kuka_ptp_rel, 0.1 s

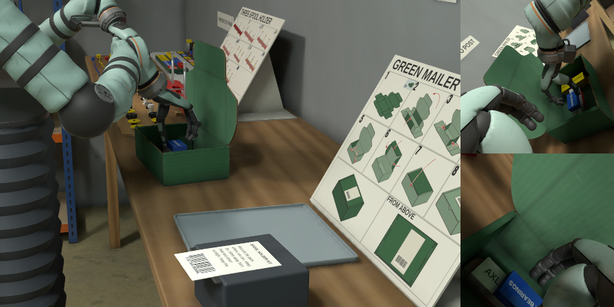R joints 43 16 -61 102 43 -104 96, 414 36 58, 0 0 -100, 98 21 0, 39, tips 12 14 105, 18 65 106, 3 66 106. L joints 0 44 1 139 92 -87 12, 331 203 178, 15 -17 -97, -59 78 -22, 46, tips 13 -10 104, 18 -69 105, 4 -69 106. Torso joints 349. Base. Camera 283 -1376 446, 16 94 -29, 99 -17 0

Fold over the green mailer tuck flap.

R: PTP_REL {A1 0.57, A2 -0.18, A3 1.44, A4 1.64, A5 2.33, A6 -2.83, A7 0.21}
R: GRIP(33.3)
L: PTP_REL {A1 0.35, A2 -3.05, A3 2.80, A4 -3.07, A5 4.15, A6 2.81, A7 -5.01}
L: GRIP(67.8)
L: SET_thumb({thumb_x 0.4, thumb_y 1.4, thumb_z 0.0})
L: SET_index({index_x 0.0, index_y -1.7, index_z 0.0})
L: SET_middle({middle_x 0.0, middle_y -1.5, middle_z 0.0})
